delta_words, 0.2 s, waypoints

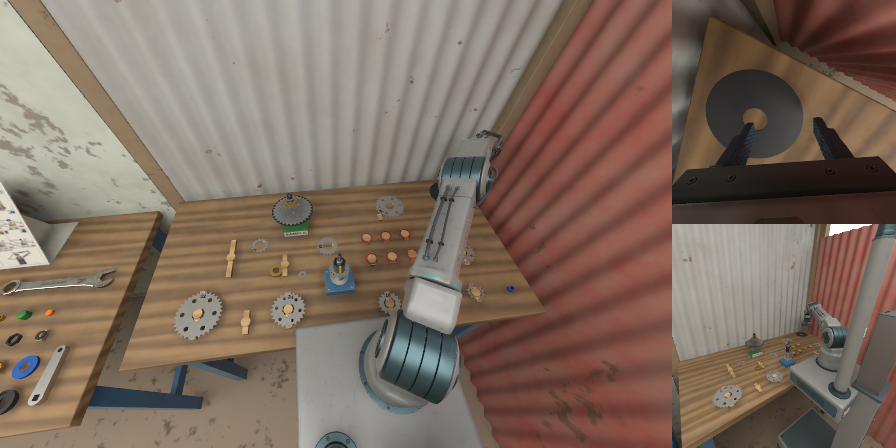R 491 689 692, 0 100 0, 61 0 -79, 71. Base. Head -7 52. Camera 730, 0 79 61, 100 0 0

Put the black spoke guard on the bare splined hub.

R down 6 B500500500
